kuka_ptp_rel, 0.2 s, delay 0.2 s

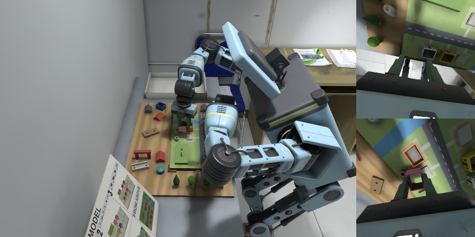R joints 142 25 -106 102 -74 79 3, 490 -86 88, 0 0 -100, -94 34 0, 35. L joints 136 29 -86 131 107 -90 103, 334 83 121, 0 0 -100, 1 -100 0, 55. Torso joints 331. Base. Camera 473 1008 952, 3 -80 -60, -100 -3 -1

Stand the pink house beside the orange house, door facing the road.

R: PTP_REL {A1 -1.27, A2 -0.78, A3 -0.10, A4 1.18, A5 -1.58, A6 -0.77, A7 -3.18}
R: GRIP(30.2)
